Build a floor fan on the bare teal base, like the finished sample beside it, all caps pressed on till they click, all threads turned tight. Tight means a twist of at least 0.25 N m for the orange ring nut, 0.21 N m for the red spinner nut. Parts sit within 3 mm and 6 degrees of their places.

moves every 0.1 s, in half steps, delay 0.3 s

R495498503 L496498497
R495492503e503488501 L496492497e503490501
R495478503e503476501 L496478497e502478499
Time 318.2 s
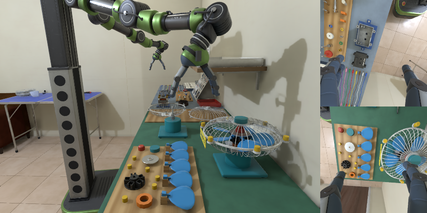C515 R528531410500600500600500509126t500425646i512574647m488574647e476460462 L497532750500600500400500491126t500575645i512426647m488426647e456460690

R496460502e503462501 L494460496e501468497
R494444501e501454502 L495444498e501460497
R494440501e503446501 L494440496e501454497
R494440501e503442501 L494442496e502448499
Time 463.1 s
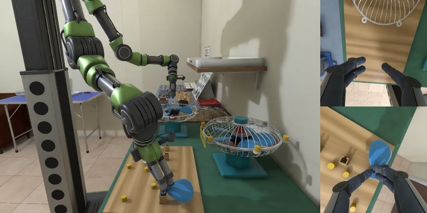C515 R500584367535593492542477412003t500487644i512506646m488509647e436498420 L522567577500600500492500400036t500527646i512474646m488474647e444494568

R518434632513530500500t500507497i500495497m500492496
R519438643513532500500
R519446647515532499500m500491497
R520452649515532499500t500507498i500495498
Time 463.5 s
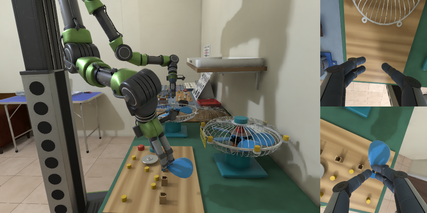C515 R502572382534594493531481407003t500487644i512506646m488509647e428502433 L523567577500600500492500400036t500527646i512474646m488474647e444494568

R521458648515532499500
R522462650515534499500
R525466651515534499500
R526468653517534498500
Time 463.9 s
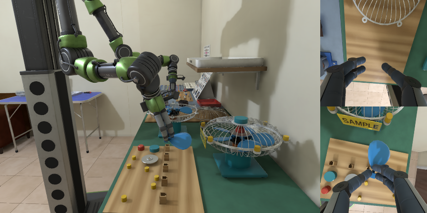C515 R505563408532594493512489401002t500488644i512506646m488509647e417504444 L522567578500600500492500400036t500527646i512474646m488474647e444494568

R526472653517534498500
R524476654517534498500
R526484653515534499500
R527490655515534499500
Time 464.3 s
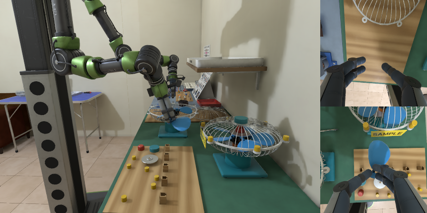C515 R510557434531595494492497400002t500488644i512506646m488509647e408503447 L522567578500600500492500400036t500527646i512474646m488474647e444494568

R529500654515534499500
R528508652515534499500
R523520638514530497500
R520528620513526498500
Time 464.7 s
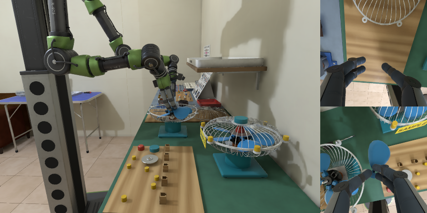C515 R514554460530595496472504404002t500488644i512506646m488509647e406503445 L522567578500600500492500400036t500527646i512474646m488474647e444494568

R514534589510518497500
R509532558508512498500
R504522529
R501510511
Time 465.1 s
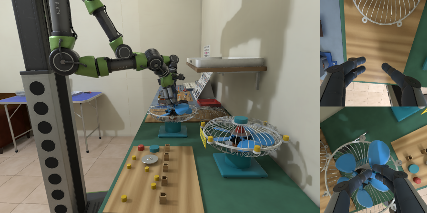C515 R518558483529596497455511411002t500488644i512506646m488509647e412504444 L523567578500600500492500400036t500527646i512474646m488474647e444494568

hold
hold
hold
R497500499499502503500
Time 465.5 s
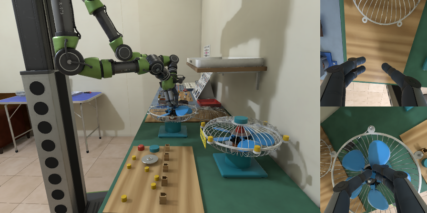C515 R519562489529596499452514413002t500488644i512506646m488509647e413504444 L522567578500600500492499400036t500527646i512474646m488474647e444494568

R499500498497506508500
R501498497497508513500t500508497m500490495
R500498496496508513500
R500500496496506511500
R499506498
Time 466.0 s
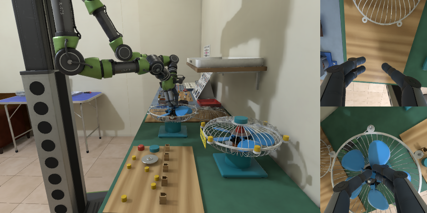C515 R519562489527596497450512414002t500488644i512506646m488509647e415504445 L522567578500600500492499400036t500527646i512474646m488474647e444494568

R497510499
R497512499
R497510499
R497508499
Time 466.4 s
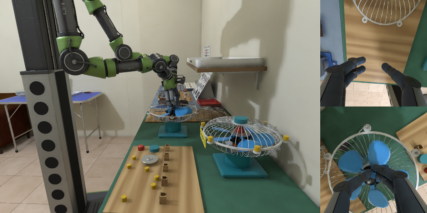C515 R519563488521598495447507416002t500488644i512506646m488509647e417504446 L523567578500600500492499400036t500527646i512474646m488474647e444494568

R498506496500502500500
R495502496
R495500494499506498500
R493500495496512497500
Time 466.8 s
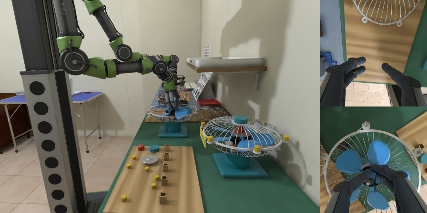C515 R519564488521598495447507416002t500488644i512506646m488509647e417504446 L522567578500600500492499400036t500527646i512474646m488474647e444494568

R494500496494512496500
R496500497492510497500
R497500499490506498500
R498500501487502500500
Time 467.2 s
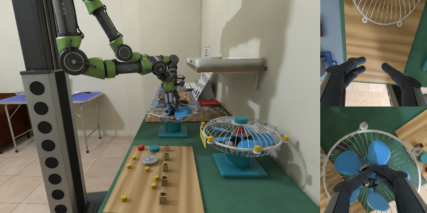C515 R518565488521597493443506418002t500488644i512506646m488509647e416504445 L523567578500600500492499400036t500527646i512474646m488474647e444494568

R498502505484502504500
R501502506481502507500
R501504506479502511500
R501504506478502514500
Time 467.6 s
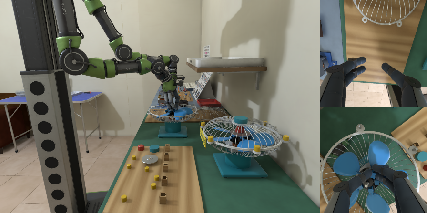C515 R518565488522597485440501420002t500488644i512506646m488509647e417504446 L522567578500600500492499400036t500527646i512474646m488474647e444494568

R502504508478502514500
R502502508480502513500
R501504506481502512500
R501504506483500511500
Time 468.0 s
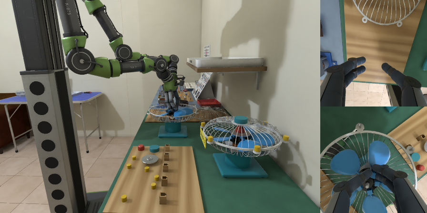C515 R518566488515595473439487421002t500488644i512506646m488509647e424503450 L523567578500600500492500400036t500527646i512474646m488474647e444494568

R500506504486500512500
R502504504489500510500
R501502502495500507500
hold
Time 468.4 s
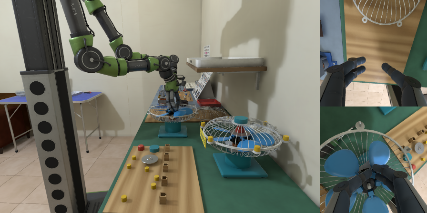C515 R519567489508592462440474424002t500488644i512506646m488509647e430502454 L523567578500600500492500400036t500527646i512474646m488474647e444494568

hold
hold
R498500501501490502500
R501500502501476502500
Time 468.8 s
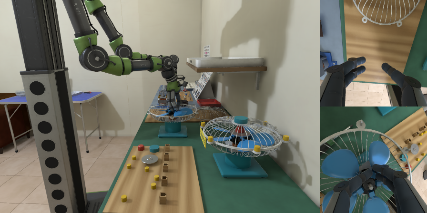C515 R519567490505591458441469425002t500489644i512506646m488510647e432502455 L523567578500600500492499400036t500527646i512474646m488474647e444494568

R503500505500456500500
R505500509500440500500
R506500512502428499500
R505500513502424499500
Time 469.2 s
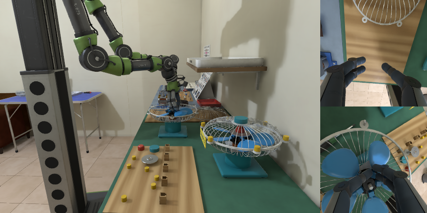C515 R520567490509591459451468419002t500489643i512506646m488510647e432502455 L523567578500600500492499400036t500527646i512474646m488474647e444494568

R505500513502428499500
R502500513500438500500
R500500509500454500500t500506498i500493497m500489496
R498500505501472502500t500505498i500495498m500492497
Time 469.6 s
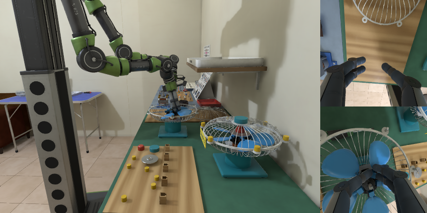C515 R522567492526591467490469406002t500489643i512506646m488510647e430502453 L523567578500600500492500400036t500527646i512474646m488474647e444494568

R498500501501486502500t500501499i500498499m500497499
Rt500499500i500501500m500501500
R496500497t500497500i500502500m500502500
Ri500503500
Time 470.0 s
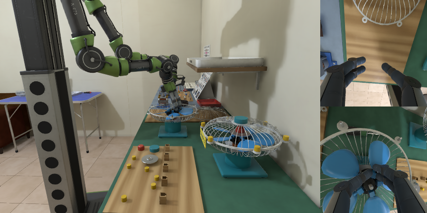C515 R522567494532591474511469406002t500489643i512506646m488511647e430502452 L523567578500600500492499400036t500527646i512474646m488474647e444494568

hold
R498498496t500498501
R498494496t500498501
R498486496t500498501
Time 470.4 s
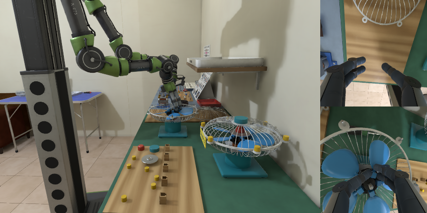C515 R522567494532591474512469406007t500487643i512509646m488513647e429502452 L522567578500600499492499400036t500527646i512474646m488474647e444494568

R498468496
R498450496t500495501i500507500m500505500
R497436490502504499500t500486501i500517500m500514499
R491430478506508499500t500478501i500524500m500521499
